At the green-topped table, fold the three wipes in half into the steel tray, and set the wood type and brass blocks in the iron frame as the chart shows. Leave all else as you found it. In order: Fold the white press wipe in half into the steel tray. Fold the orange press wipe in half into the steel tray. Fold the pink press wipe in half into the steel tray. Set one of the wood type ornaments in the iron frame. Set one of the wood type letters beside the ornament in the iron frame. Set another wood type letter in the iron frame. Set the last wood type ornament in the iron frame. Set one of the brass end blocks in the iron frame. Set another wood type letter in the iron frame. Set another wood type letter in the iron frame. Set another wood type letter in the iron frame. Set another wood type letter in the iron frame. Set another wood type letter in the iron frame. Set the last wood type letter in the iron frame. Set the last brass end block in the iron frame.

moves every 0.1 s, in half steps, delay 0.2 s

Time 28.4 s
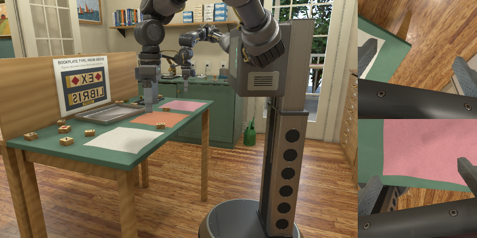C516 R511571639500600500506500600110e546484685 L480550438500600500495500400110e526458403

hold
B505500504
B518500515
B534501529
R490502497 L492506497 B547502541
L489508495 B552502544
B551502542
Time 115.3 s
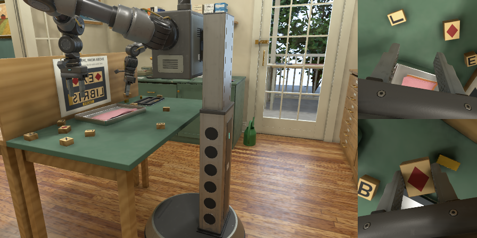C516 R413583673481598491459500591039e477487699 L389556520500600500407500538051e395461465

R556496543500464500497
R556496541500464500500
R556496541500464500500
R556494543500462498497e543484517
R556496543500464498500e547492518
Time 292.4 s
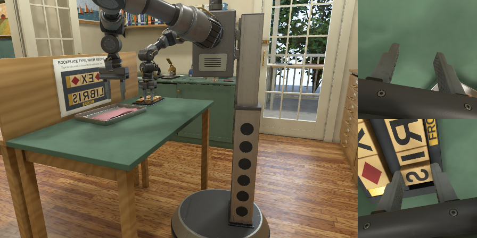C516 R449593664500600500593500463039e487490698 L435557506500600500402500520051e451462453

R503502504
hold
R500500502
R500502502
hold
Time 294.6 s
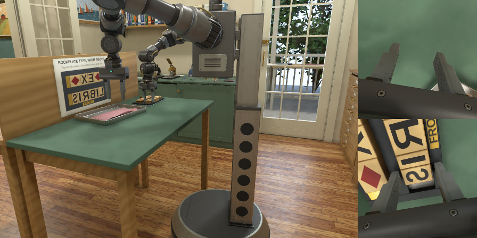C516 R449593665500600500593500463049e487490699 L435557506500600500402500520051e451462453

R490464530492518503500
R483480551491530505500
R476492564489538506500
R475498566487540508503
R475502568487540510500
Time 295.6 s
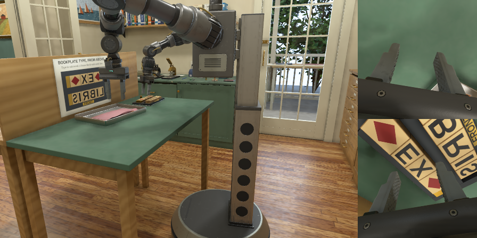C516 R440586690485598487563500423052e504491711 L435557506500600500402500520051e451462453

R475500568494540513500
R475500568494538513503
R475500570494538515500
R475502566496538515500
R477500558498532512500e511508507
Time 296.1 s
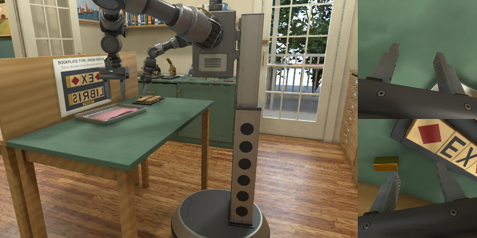C516 R433586706471595489535500406055e510494715 L435557506500600500402500520051e451462453

R483500543499524508500e508502501
R491498523499514506500
hold
hold
hold
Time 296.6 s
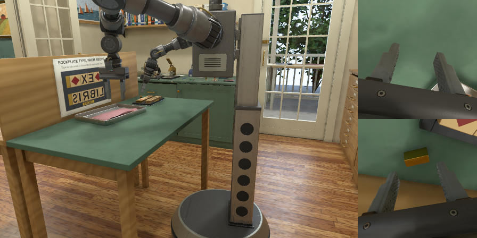C516 R430586715463593493517499401055e512496716 L435557506500600500402500520051e451462453

R498506500
R496514499500498500500
R492524497
R490530497
R490532497
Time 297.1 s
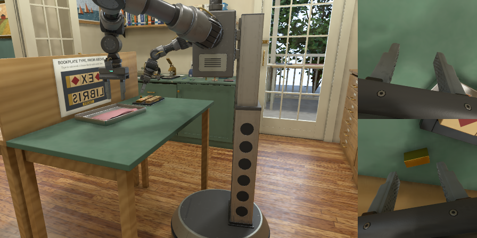C516 R429588715463593493518500402055e511497715 L435557506500600500402500520051e451462453

R490528499
R492522497500498500500
R494514499
R496508499
hold
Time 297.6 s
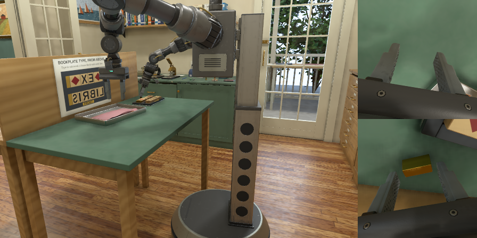C516 R427595715463593492519499402055e507501713 L435557506500600500402500520051e451462453

R500500500
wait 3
R500500500502500500495
hold
R500500500500500500500
R500500500500500500495
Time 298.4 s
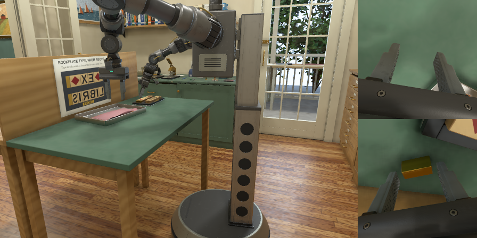C516 R427595715463593493519500402050e507501713 L435557506500600500402500520051e451462453

hold
R500498500500500500495
R500498500
R500498500500500500495
R500500500
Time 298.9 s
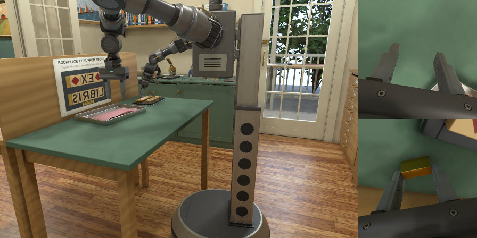C516 R426595715463593493519500402040e507501713 L435557506500600500402500520051e451462453

R500500500500500500495
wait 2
R502490500
R502480500
R502470500
R504470499
R504470499
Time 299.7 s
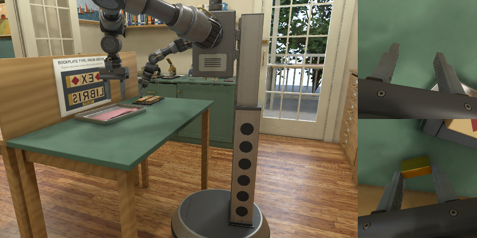C516 R427593715463593493519500402039e508499713 L435557506500600500402500520051e451462453

R502472500
R502482500
hold
hold
hold
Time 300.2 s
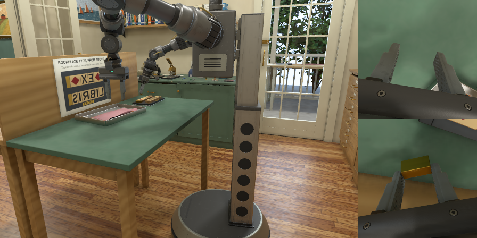C516 R427587715463593493519500402039e509497714 L435557506500600500402500520051e451462453

R503492492500496500500
R508486483500490500500
R516478470500482500500
R523476459500474500500
R523480444500468500500
R523490432498466500500
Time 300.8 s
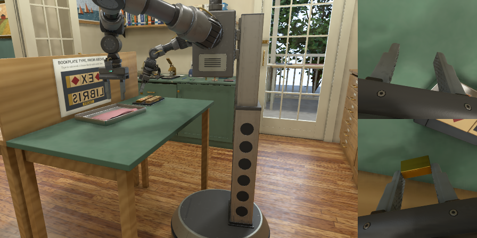C516 R429585711464593490527500404039e512494716 L435557506500600500402500520051e451462453

R524498424498464500500
R524500424498464500500e500488502
R524500424500464500500e494490501
R524498424500464500500
R526500424500464498500
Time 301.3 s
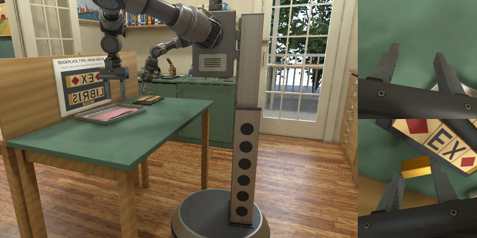C516 R435583694468592480553500415039e513492716 L435557506500600500402500520051e451462453

R526500426500466498500
R526500424500464500500
R524500424498464500500
R524500426498464500500
R525500428498466500500
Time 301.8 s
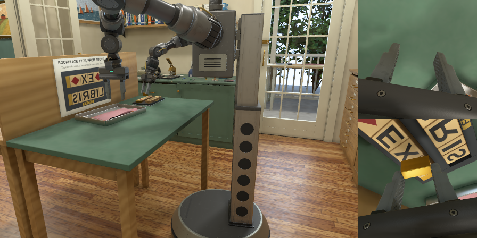C516 R441583676476593472576500435039e510492715 L435557506500600500402500520051e451462453

R520504437500468500500
R515510446500470500500
R509512462500476500500
R505512477500482500500e479498491
R501506490
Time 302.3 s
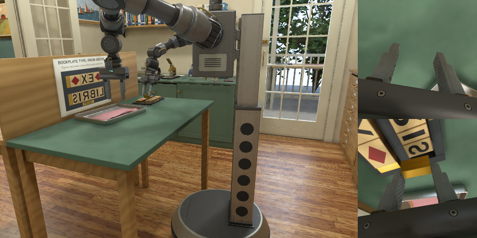C516 R446584660484593466591500458039e505493712 L435557506500600500402500520051e451462453

hold
R500498500
hold
hold
hold
R502504500
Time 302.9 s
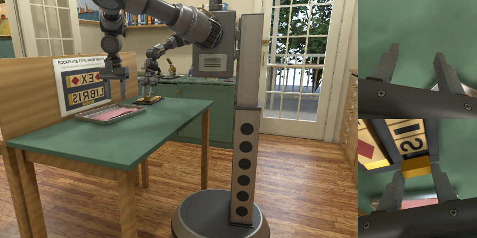C516 R446586658486593465593500463039e503492711 L435557506500600500402500520051e451462453

R502510498
R502516498500498500500
R502518498
R502518500
R500516500
R498512500
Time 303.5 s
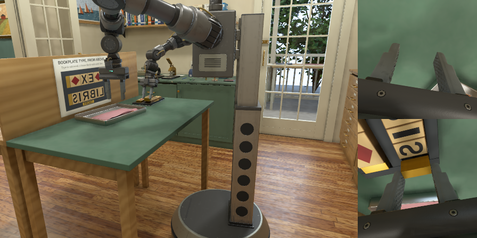C516 R446589658487593465593500464039e502494710 L435557506500600500402500520051e451462453

R500512500
R502512500
R502512502
hold
R500502502
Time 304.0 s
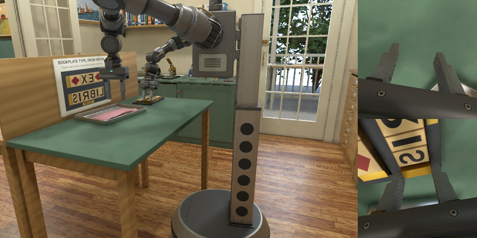C516 R446592658487593465593500464039e502496710 L435557506500600500402500520051e451462453

R500500502
R503500504
R503502504
hold
R500502500
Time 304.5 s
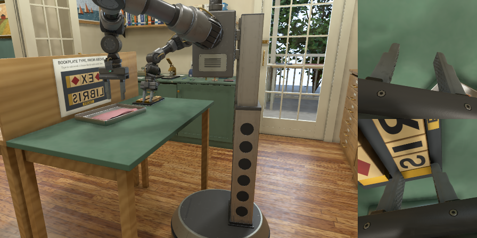C516 R447593659486593465593500464039e502496710 L435557506500600500402500520051e451462453

R500502500
hold
hold
R500500500500500500510
hold
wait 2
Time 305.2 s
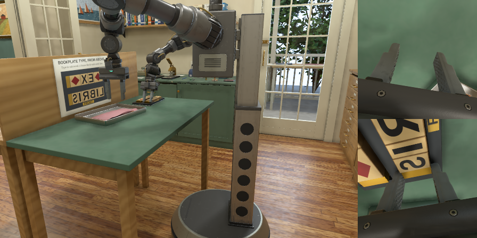C516 R447594659486593465593500464048e502497710 L435557506500600500402500520051e451462453

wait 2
R500490500
R500480500
R500464500
R504454499502500498508
R509444495506500497500
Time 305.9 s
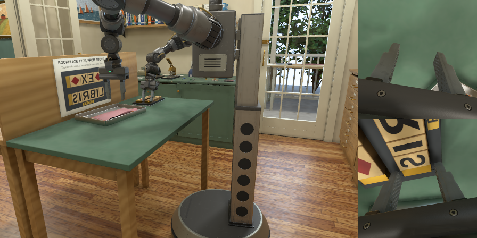C516 R447591659486593465593500464049e503495711 L435557506500600500402500520051e451462453

R517438492512500496523
R528434486517500494500
R538432483523500491522
R541432478525500489500e472432475
R541432478527500488516
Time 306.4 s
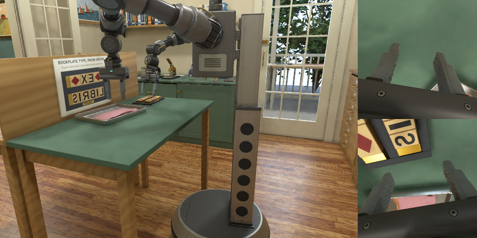C516 R451577657489596473593500464079e502485710 L435557506500600500402500520051e451462453

R542432480527500488500
R542432480527500488509
R536442485523500491500
R527458488517500492500
R515478494509500495500
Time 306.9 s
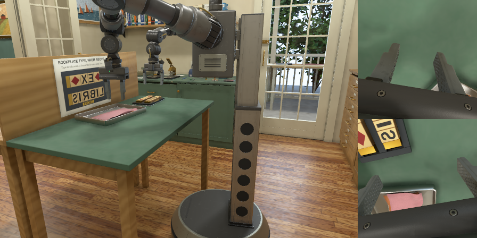C516 R461561652497600494593500464110e495469702 L435557506500600500402500520051e451462453

hold
hold
hold
hold
hold
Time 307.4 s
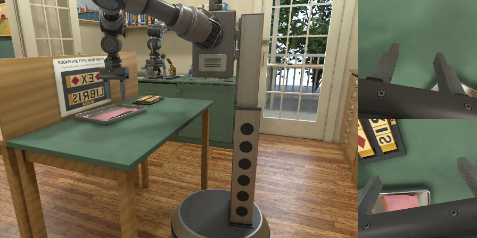C516 R463557651500600500593500464110e493466700 L435557506500600500402500520051e451462453

hold
hold
hold
hold
hold
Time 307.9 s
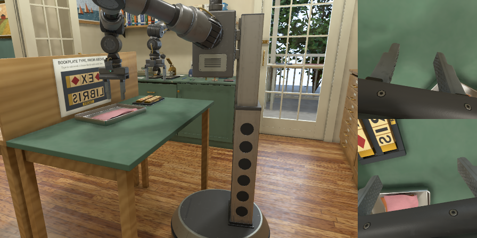C516 R463557651500600500593500464110e493466700 L435557506500600500402500520051e451462453

hold
hold
hold
hold
hold
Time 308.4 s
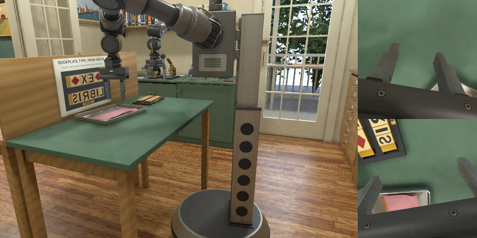C516 R463557651500600500593500464110e493466700 L435557506500600500402500520051e451462453

done
